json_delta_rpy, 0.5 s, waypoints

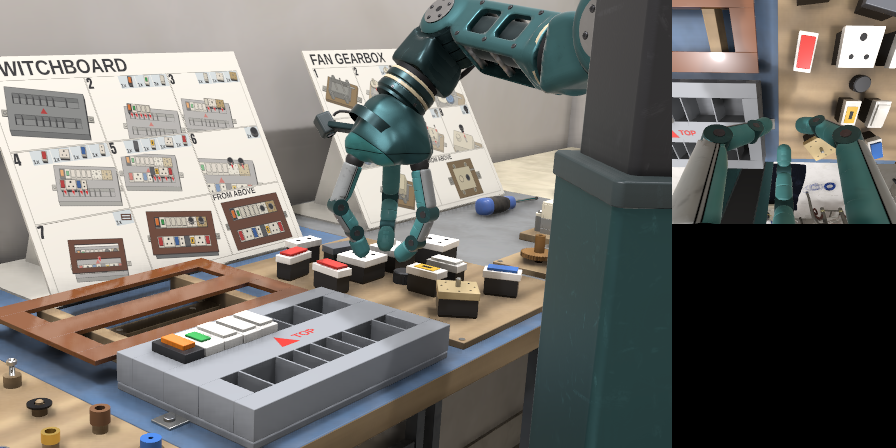R 304 167 81, -1 1 -100, 26 -96 -1, 33, tips 0 -25 152, 21 12 152, -22 12 153. Base. Camera -674 336 340, 97 -11 -23, -11 -99 4

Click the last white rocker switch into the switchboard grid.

{"arm": {"position": {"x": 90.3, "y": -96.6, "z": -17.4}, "rotation": {"roll": -0.7, "pitch": -0.2, "yaw": -1.5}, "thumb": {"thumb_x": 0.0, "thumb_y": -0.1, "thumb_z": 0.0}, "index": {"index_x": 0.2, "index_y": -0.1, "index_z": 0.0}, "middle": {"middle_x": 0.1, "middle_y": -0.3, "middle_z": -0.1}}, "base": {"forward": 0.2, "left": 0.0, "turn_left": 0.0}}
